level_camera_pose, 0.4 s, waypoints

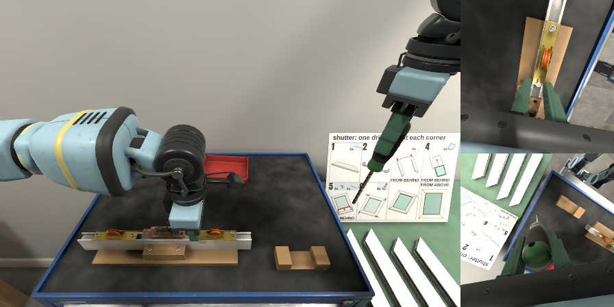R 265 198 287, 1 100 -1, -73 0 -69, 33. L -75 402 251, -1 100 2, -2 2 -100, 20. Base. Head 0 38. Camera 479, 0 61 79, 100 0 0
R566550322501600499427500431033 L481601313499600502498502400020 B500500500 E500500

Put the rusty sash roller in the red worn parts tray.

R566549322501600500426500432001 L480595313499600502498502400043 E498502
